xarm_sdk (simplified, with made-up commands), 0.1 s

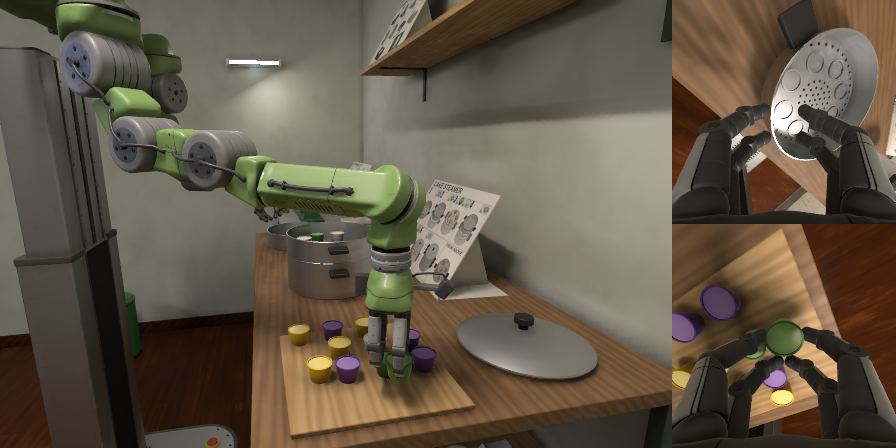R 542 -522 910, 0 0 -100, -44 -90 0, 35, tips 18 -25 147, 18 26 148, -18 8 147, -18 -8 147. L 391 527 944, 35 -22 -91, 77 -48 41, 29, tips 18 23 146, 18 -23 146, -18 -23 146, -18 23 147. Base. Camera 365 -1035 1242, 18 96 -21, 98 -19 -2
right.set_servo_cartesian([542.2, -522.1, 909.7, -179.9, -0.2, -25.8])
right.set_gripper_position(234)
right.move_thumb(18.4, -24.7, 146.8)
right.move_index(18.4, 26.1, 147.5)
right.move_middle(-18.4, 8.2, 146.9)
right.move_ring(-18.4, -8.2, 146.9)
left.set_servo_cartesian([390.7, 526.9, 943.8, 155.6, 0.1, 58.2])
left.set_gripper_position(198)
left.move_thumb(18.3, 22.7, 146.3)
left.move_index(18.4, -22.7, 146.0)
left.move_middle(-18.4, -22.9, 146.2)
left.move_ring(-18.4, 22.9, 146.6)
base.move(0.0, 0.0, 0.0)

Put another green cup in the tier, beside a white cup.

right.set_servo_cartesian([543.4, -473.2, 951.8, -180.0, 0.0, -30.5])
right.set_gripper_position(135)
right.move_thumb(18.4, -17.5, 145.3)
right.move_index(18.4, 15.0, 145.0)
right.move_middle(-18.4, 8.0, 146.8)
right.move_ring(-18.4, -8.0, 146.8)
left.set_servo_cartesian([390.5, 527.2, 943.6, 155.5, 0.1, 58.2])
left.set_gripper_position(196)
left.move_thumb(18.3, 22.6, 146.3)
left.move_index(18.4, -22.1, 146.0)
left.move_middle(-18.4, -23.2, 146.2)
left.move_ring(-18.4, 23.1, 145.9)
base.move(0.1, -0.1, 0.0)
